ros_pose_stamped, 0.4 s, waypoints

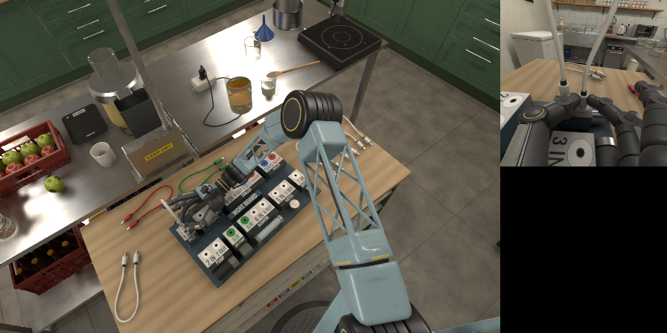R 711 14 75, 12 96 -24, 99 -11 3, 8, tips 0 -17 174, 30 95 176, 0 14 177, -30 95 176. Base. Camera 194 151 1087, 40 -39 -83, -76 -65 -7
pose: {position: {x: 0.7107, y: 0.0143, z: 0.0750}, orientation: {x: -0.581, y: -0.532, z: -0.468, w: 0.402}}
gripper: {position: 0.0077}
thumb: {thumb_x: 0.0000, thumb_y: -0.0169, thumb_z: 0.1743}
index: {index_x: 0.0303, index_y: 0.0948, index_z: 0.1763}
middle: {middle_x: 0.0000, middle_y: 0.0141, middle_z: 0.1768}
ring: {ring_x: -0.0303, ring_y: 0.0947, ring_z: 0.1763}
base: {forward: 0.0000, left: 0.0000, turn_left: 0.000}

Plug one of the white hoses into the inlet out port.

pose: {position: {x: 0.7112, y: 0.0163, z: 0.0773}, orientation: {x: -0.583, y: -0.533, z: -0.465, w: 0.400}}
gripper: {position: 0.0000}
thumb: {thumb_x: 0.0000, thumb_y: 0.0120, thumb_z: 0.1581}
index: {index_x: 0.0303, index_y: 0.0945, index_z: 0.1764}
middle: {middle_x: 0.0000, middle_y: -0.0306, middle_z: 0.1479}
ring: {ring_x: -0.0303, ring_y: 0.0944, ring_z: 0.1764}
